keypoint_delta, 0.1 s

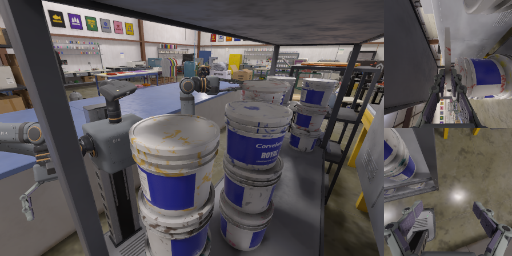R -382 424 377, 20 89 -41, -77 -12 -63, 106. L 207 125 793, 99 1 13, -1 100 1, 12. Camera 1557, 0 39 92, 100 -1 0

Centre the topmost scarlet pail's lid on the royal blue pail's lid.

R500500500500500500500500500 L475500486501489450501514450
